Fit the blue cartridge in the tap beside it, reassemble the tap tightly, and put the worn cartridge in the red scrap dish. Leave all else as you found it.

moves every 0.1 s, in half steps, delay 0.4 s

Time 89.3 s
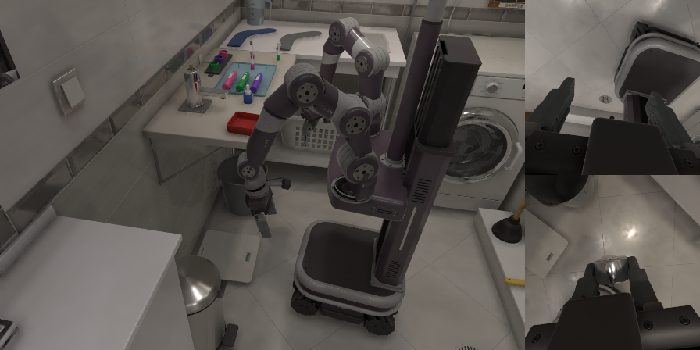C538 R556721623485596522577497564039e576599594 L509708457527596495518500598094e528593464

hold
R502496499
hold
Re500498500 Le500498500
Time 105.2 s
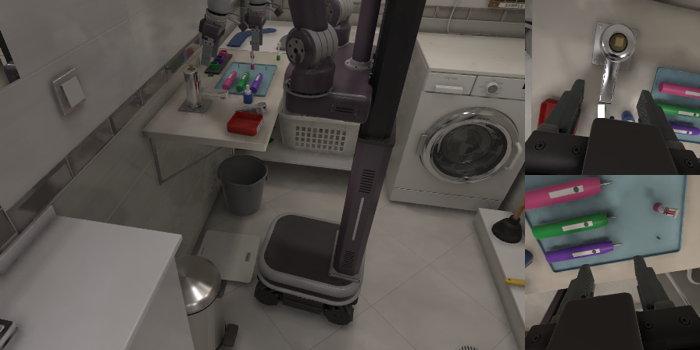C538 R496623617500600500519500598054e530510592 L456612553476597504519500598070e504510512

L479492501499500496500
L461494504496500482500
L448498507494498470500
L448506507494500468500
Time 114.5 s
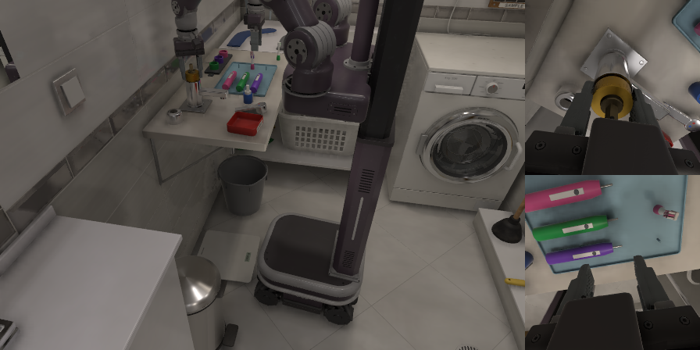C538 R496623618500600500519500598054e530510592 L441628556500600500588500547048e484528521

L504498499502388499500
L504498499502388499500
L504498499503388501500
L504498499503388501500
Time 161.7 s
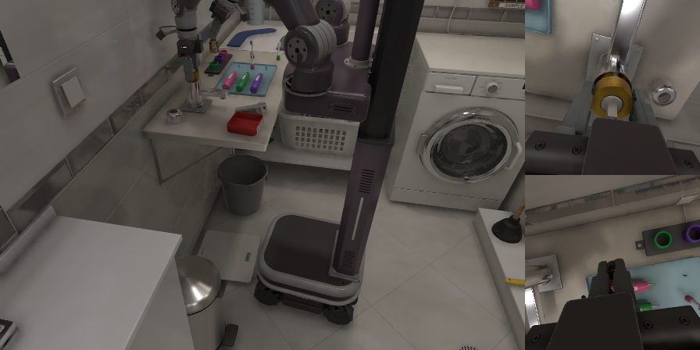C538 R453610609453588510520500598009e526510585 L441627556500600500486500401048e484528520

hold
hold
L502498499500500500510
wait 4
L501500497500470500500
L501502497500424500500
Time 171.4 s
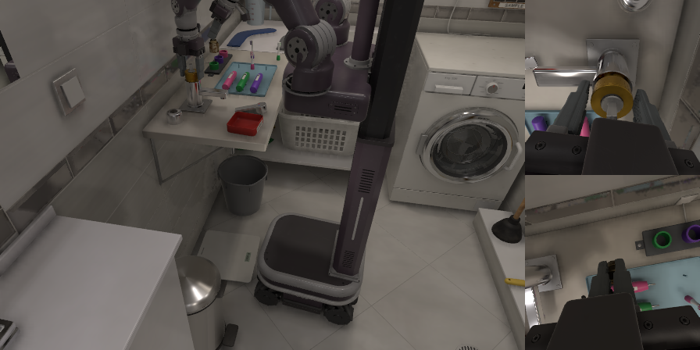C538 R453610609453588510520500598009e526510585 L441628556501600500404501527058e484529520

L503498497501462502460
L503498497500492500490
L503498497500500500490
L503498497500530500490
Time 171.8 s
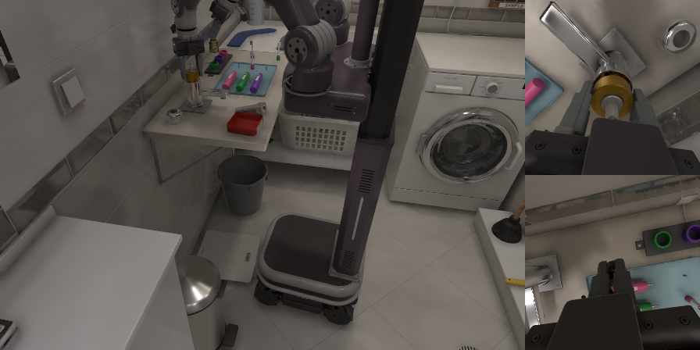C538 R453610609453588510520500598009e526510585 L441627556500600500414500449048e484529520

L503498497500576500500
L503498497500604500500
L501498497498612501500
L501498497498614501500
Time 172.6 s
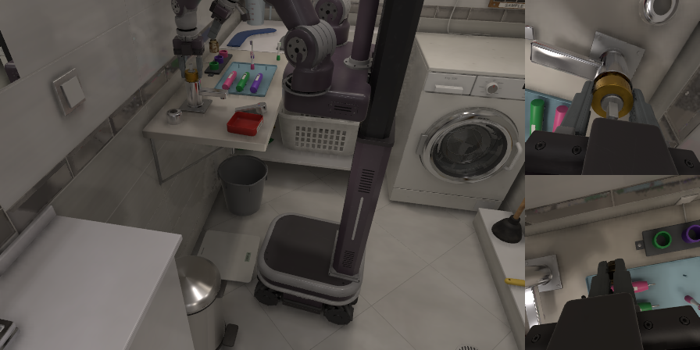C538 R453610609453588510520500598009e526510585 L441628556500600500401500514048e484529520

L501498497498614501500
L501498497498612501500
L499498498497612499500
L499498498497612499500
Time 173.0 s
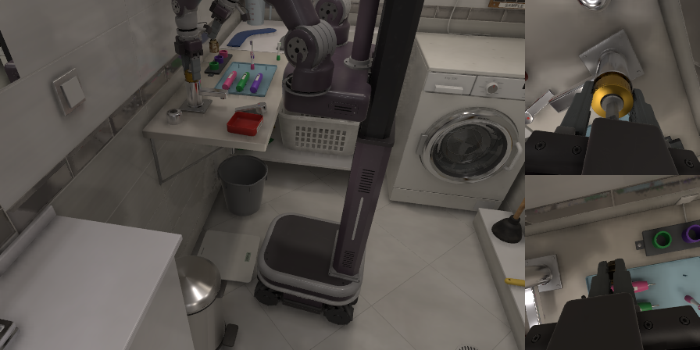C538 R453610609453588510520500598009e526510585 L441628556500600500455500589048e484529520

L500498500498612501500
L500498500498612501500
L500498500498614501500
L500498500498614501500
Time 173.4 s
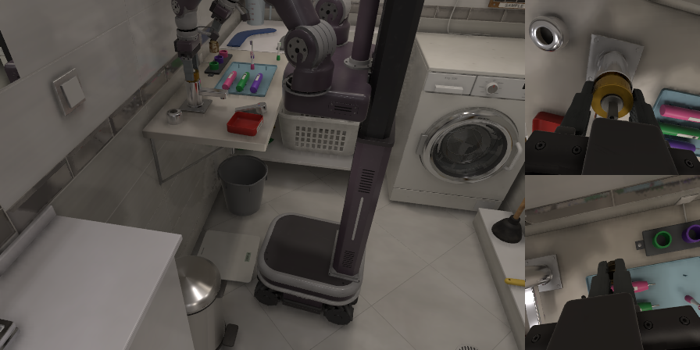C538 R453610609453588510520500598009e526510585 L441628556500600500536499593048e484529520

L500498500498614501500
L500498500499612503500
L502498499499612503500
L502498499501612502500
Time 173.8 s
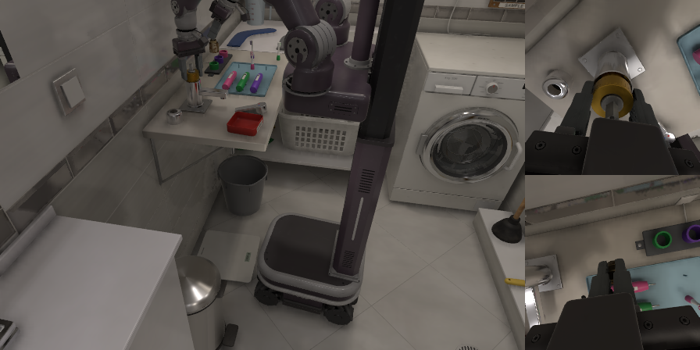C538 R453610609453588510520500598009e526510585 L441628556501600500589499545048e484529520

L502498499501614502500
L502498499501612502500
L502498499500612500500
L502498499500612500500
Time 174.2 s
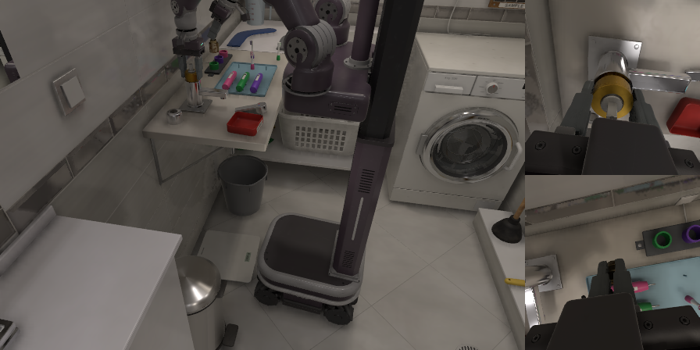C538 R453610609453588510520500598009e526510585 L441628556501600500593499463048e484529520

L502498499500614500500
L502498499500584500500
L504498499500538500500
hold
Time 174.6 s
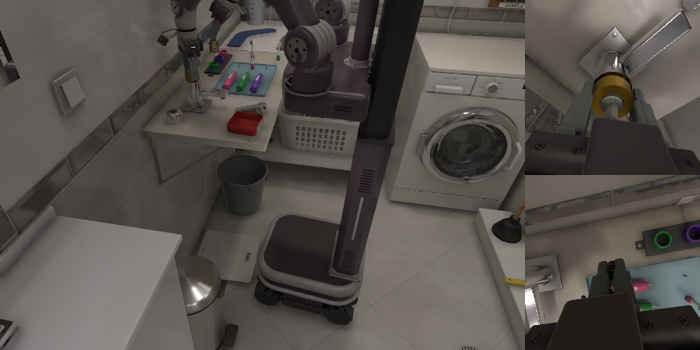C538 R453610609453588510520500598009e526510585 L441628556500600500535500406048e484529520

hold
L504498499500498500510
hold
hold
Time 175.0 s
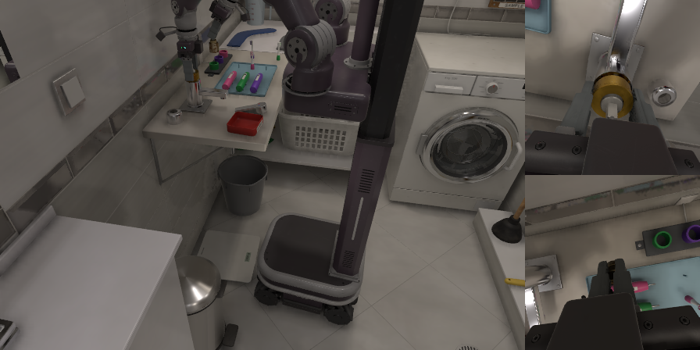C538 R453610609453588510520500598009e526510585 L441628556500600500486500401048e484529520

L499498498500474500500
L499498498500432500500
L501498497501404502500
L503498497501396502500
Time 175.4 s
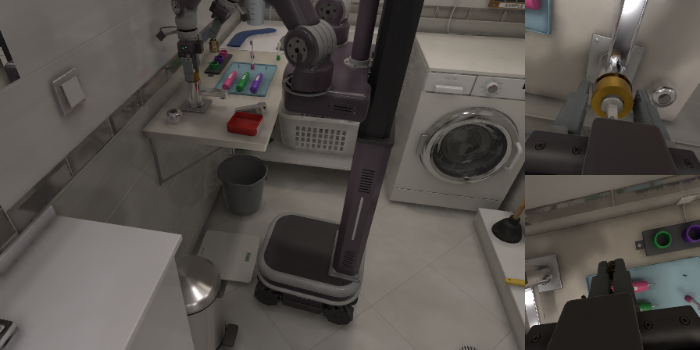C538 R453610609453588510520500598009e526510585 L441628556500600500487500401058e484529520

L504498499500396500500
L502498499500396500500
L499498498500394500500
L501498497500396500500
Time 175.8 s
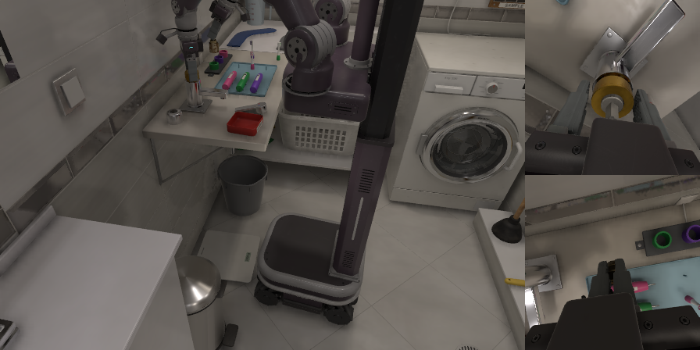C538 R453610609453588510520500598009e526510585 L441628556500600500539500408058e484529520

L501498497501396502500
L502500499501396502500
L502498499503394501500
L501498497502396499500
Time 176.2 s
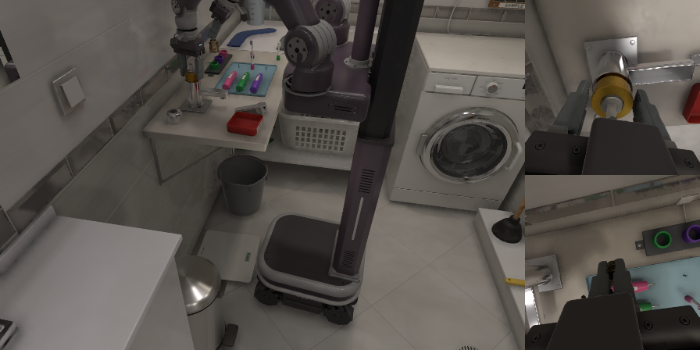C538 R453610609453588510520500598009e526510585 L441628556500600500592500462058e484529521

L501498497502396499500
L501498497500394500500
L503498497500396500500
L502498499501396502500
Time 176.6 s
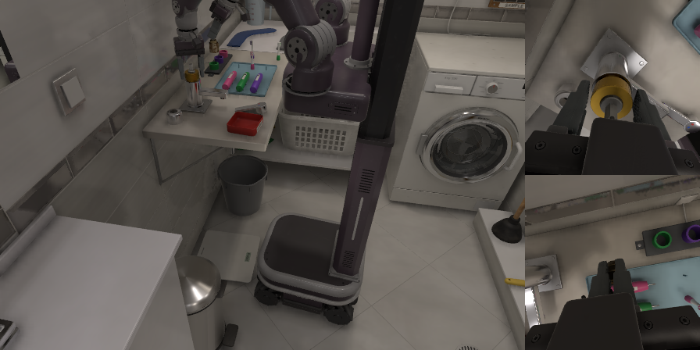C538 R453610609453588510520500598009e526510585 L441628556500600500593500538058e484529521

L502498499501394502500
L502498499502394499500
L501498497502396499500
L501498497501396502500
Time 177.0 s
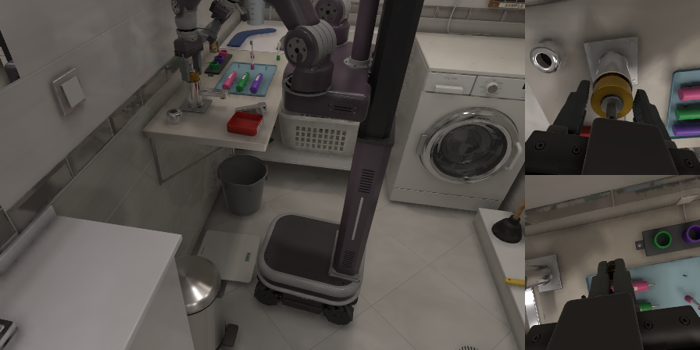C538 R453610609453588510520500598009e526510585 L441628556500600500539500592058e484529520

L501498497501396502500
L502498499502396499500
L501498497502396499500
L501500497501396502500
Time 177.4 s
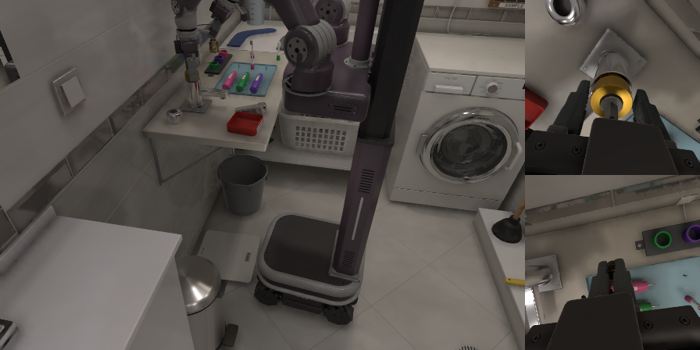C538 R453610609453588510520500598009e526510585 L441628556500600500462500593058e484529520

L501500497501396502500
L504498499500396500500
L504498499500396500500
L502498499501398502500
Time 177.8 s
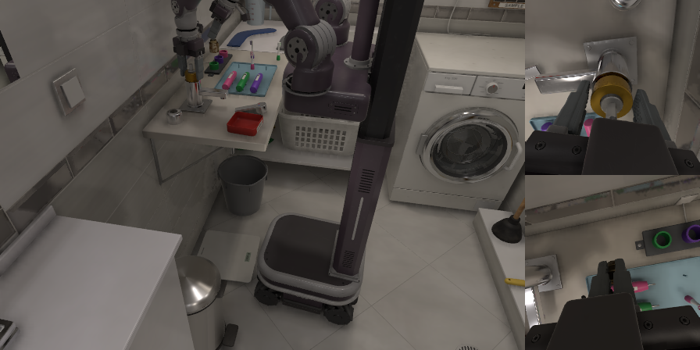C538 R453610609453588510520500598009e526510585 L441628556500600500408500539058e484529520

L501498497501422502500
L501498497500464500500
hold
L501498497500500500460
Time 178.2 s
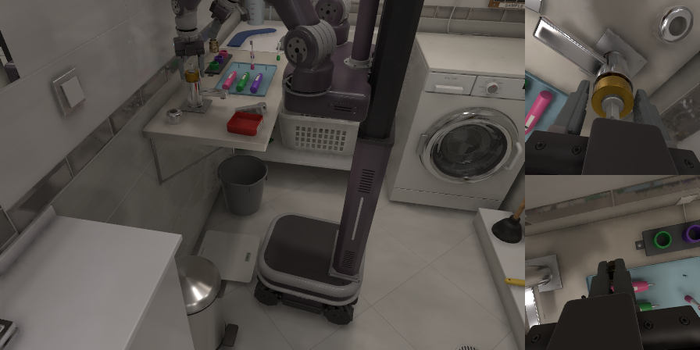C538 R453610609453588510520500598009e526510585 L441628556500600499407500463058e484529521

L501498497501502502460
L502498499501502502460
L502498499500500500490
L502498499500500500490
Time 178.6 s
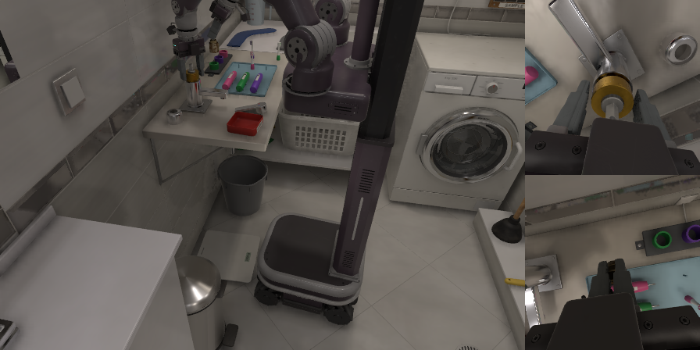C538 R453610609453588510520500598009e526510585 L441628556500600499420500441058e484529521

L502498499500526500490
L502498499500566500500
L502498499500592500500
L502498499500598500500
L502498499500600500500
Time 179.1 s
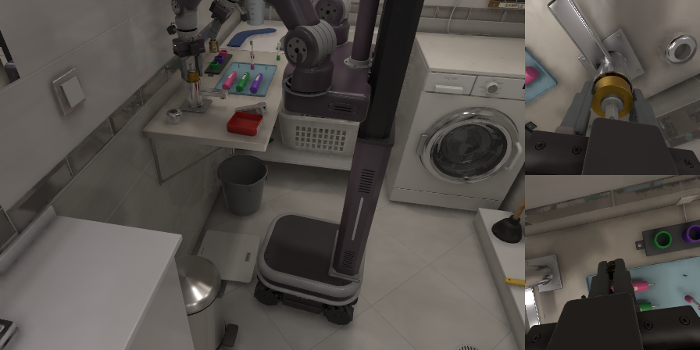C538 R453610609453588510520500598009e526510585 L441628556500600500419500441048e484529521

L502498499499600498500
L502498499499598498500
L502498499497600499500
L502498499497600499500
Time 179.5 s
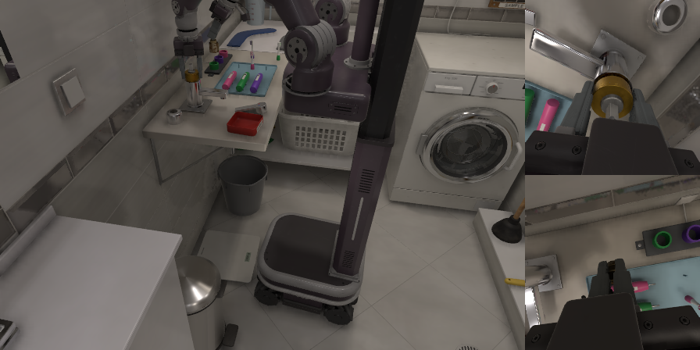C538 R453610609453588510520500598009e526510585 L441628556500600500400500496048e484529520

L502498499499600498500
L502498499499600498500
L502498499497600499500
L502498499497598499500
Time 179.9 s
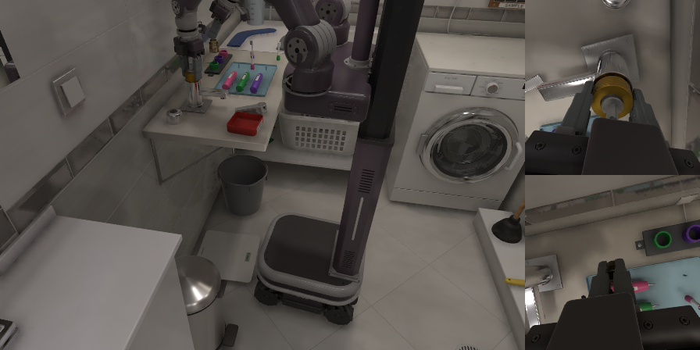C538 R453610609453588510520500598009e526510585 L441628556500600500424500565048e484529520

L502498499498600501500
L502498499498600501500
L502498499498602501500
L502498499498600501500
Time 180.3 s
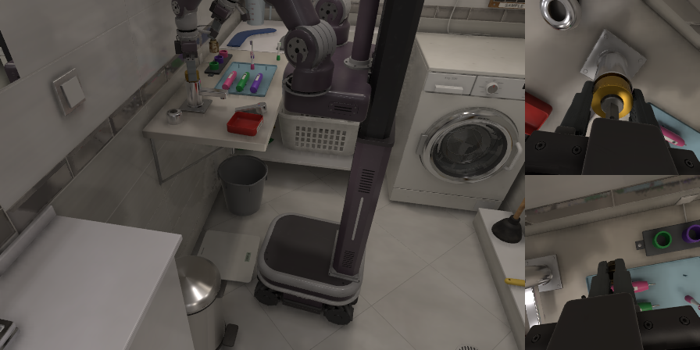C538 R453610609453588510520500598009e526510585 L441628556500600500498500600048e484529520

L502498499498598501500
L502498499498590501500
L502498499498578501500
L502498499498570501500
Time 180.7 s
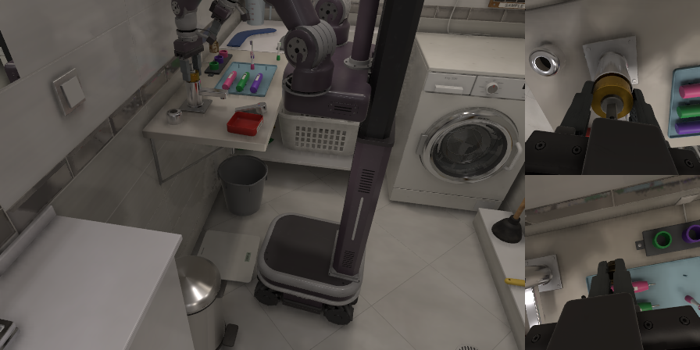C538 R453610609453588510520500598009e526510585 L441628556500600501567499574048e484529520

L502498499499568503500
L502498499499568503500
L501498497498568501500
L501498497500570500500
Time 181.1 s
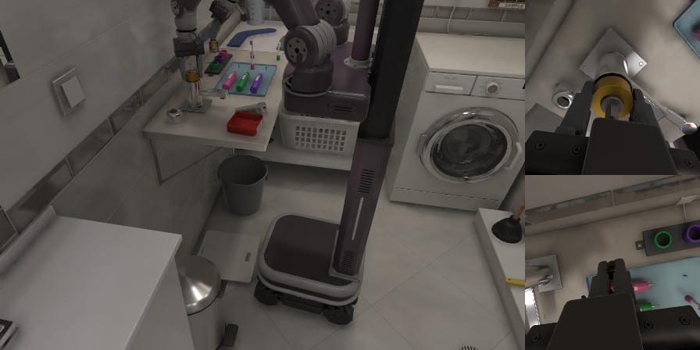C538 R453610609453588510520500598009e526510585 L441628556501600501596499527048e484529520

L501498497500574500500
L501498497501556502500
hold
L501498497500508500500
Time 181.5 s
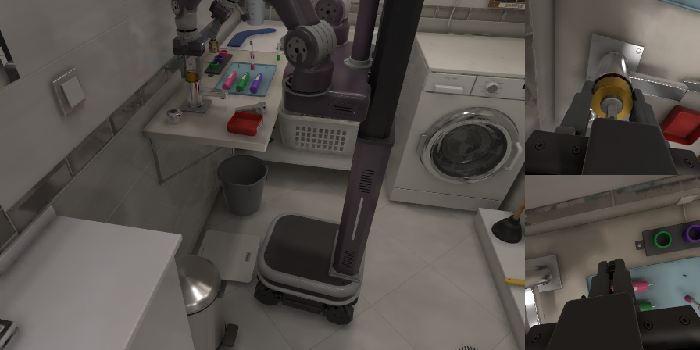C538 R453610609453588510520500598009e526510585 L441628556501600500598499480048e484529521

hold
L501498497500506500517
hold
L501498497
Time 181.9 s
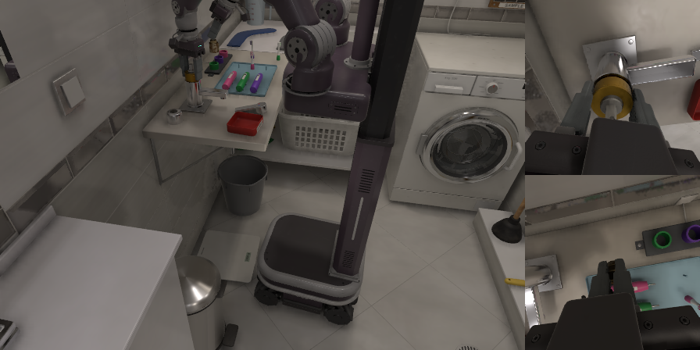C538 R453610609453588510520500598009e526510585 L441628556500600500585500447047e484529521

L501490497
L501478497
L501456497
L501434497
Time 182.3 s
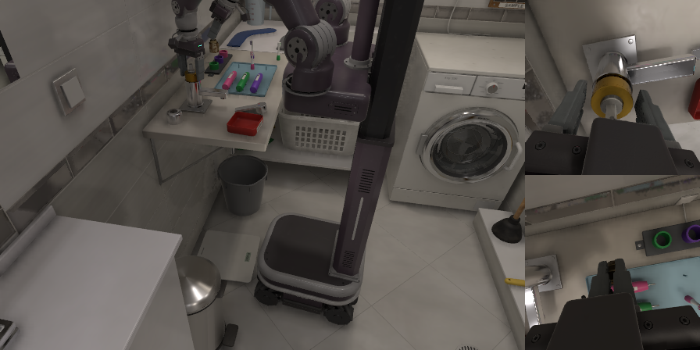C538 R453610609453588510520500598009e526510585 L441628556500600500584500446064e484529521

L499432492500494500500
L494444483500486500511
L485464467500468500500
L477482449500442500500
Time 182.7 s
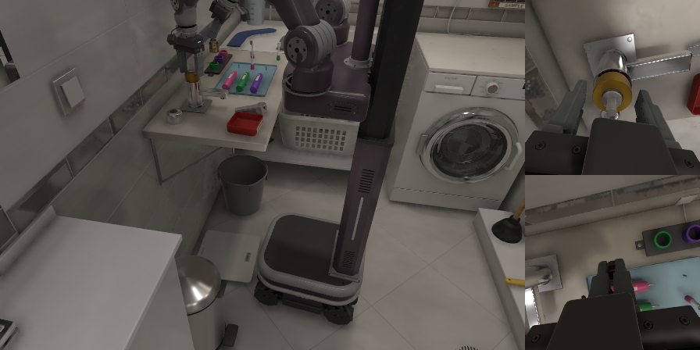C538 R453610609453588510520500598009e526510585 L441623556500600500584500445064e485527519

L472496440500426500500
L472506434500420500500
L473516439500422500500
L477528449500422500500
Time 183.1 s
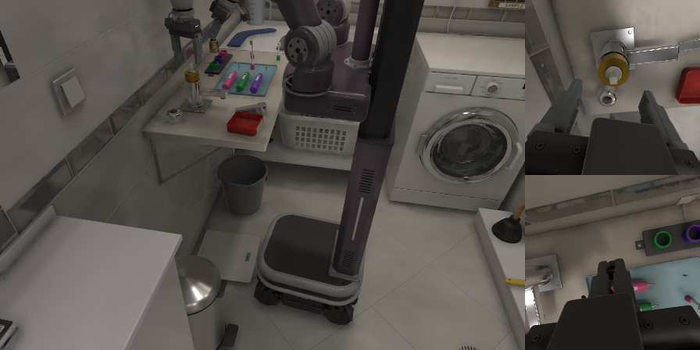C538 R453610609453588510520500598009e526510585 L439612553500600500590500456075e487521515

L482540460500420500500
L487548468498420501500
L489558474498422501500
L491564480501422502500
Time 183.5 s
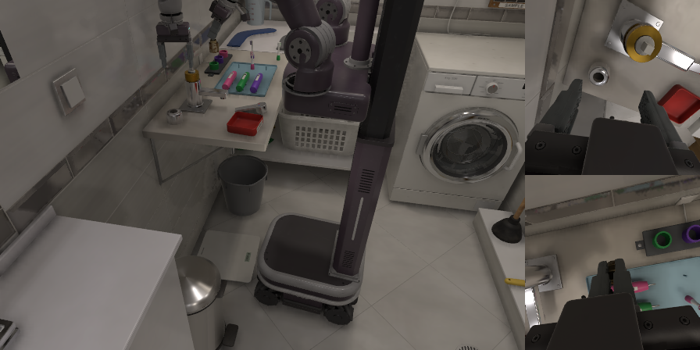C538 R453610609453588510520500598009e526510585 L432614538500600500598500519075e483521508

L494568483501422502500
L494570483501422502500
L496556487501438502500
L499540490501456502500
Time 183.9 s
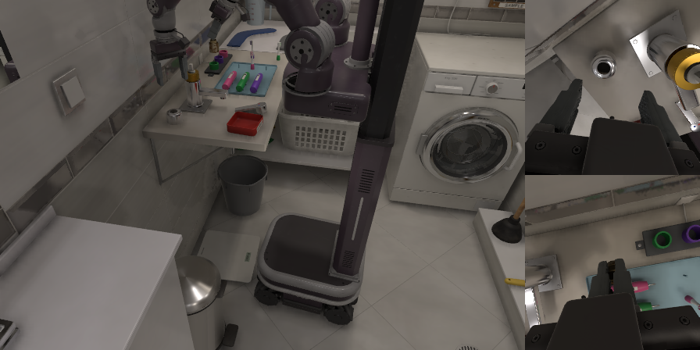C538 R453610609453588510520500598009e526510585 L429625532501600500571500571075e478527507

L500520494501476502500
L501506497500490500500
L502500499500498500500
hold
